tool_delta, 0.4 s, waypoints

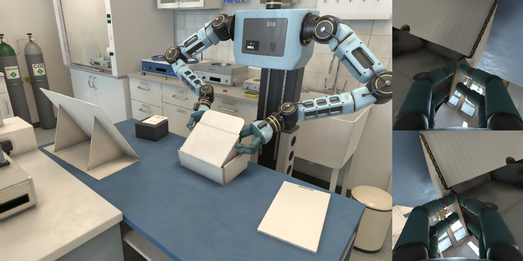R 7 415 994, -19 49 -85, 79 -44 -43, 0, tips 18 -11 128, 19 3 129, -19 9 131, -19 -4 129. L 148 412 865, -84 47 -28, 49 44 -75, 0, tips 18 9 128, 19 -6 128, -19 -10 129, -19 3 127. Base. Camera 1407, 0 38 93, 100 -1 0

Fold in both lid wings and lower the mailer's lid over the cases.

R503497503499502495500t500504498i500492496m500491496r500508496 L504503506499504498500t501484492i500524484m500527484r500479485 B500500500
